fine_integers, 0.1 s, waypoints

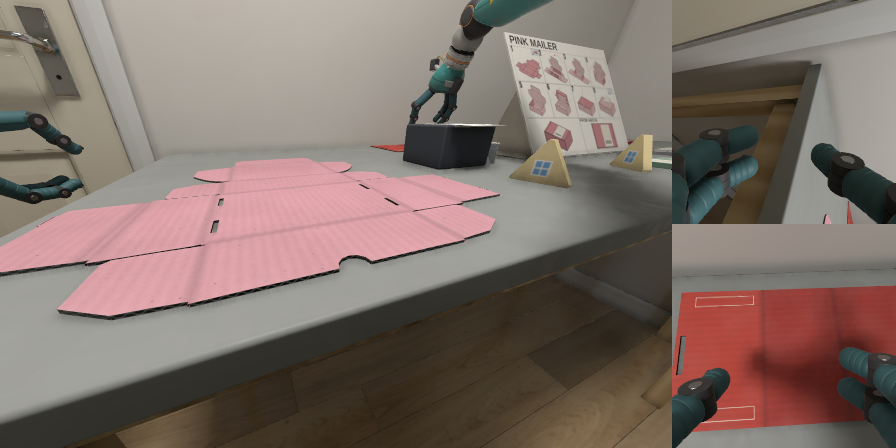R 545 -735 881, 49 -24 -84, -35 -94 6, 75, tips 0 -46 146, 12 46 147, -12 46 147. L 701 33 819, 65 -66 -38, 11 -41 90, 36, tips 0 27 145, 12 -25 146, -12 -26 146. Base. Head -40 25. Camera 159 -59 884, 69 -58 -42, -65 -76 0
54518,-73457,88092,28285,-4870,8235,7499,0,-4648,14590,1152,4560,14664,-1151,4561,14701,70058,3291,81936,19397,5649,6422,3581,0,2743,14499,1151,-2541,14631,-1151,-2555,14600,0,0,0,-7012,4375

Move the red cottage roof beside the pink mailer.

56142,-77359,87201,27926,-4789,8900,7529,0,-4660,14588,1152,4568,14660,-1151,4553,14701,72980,1825,82618,17430,7157,5469,3929,0,2886,14585,1152,-2846,14685,-1151,-2827,14655,-21,-34,1,-7070,4375
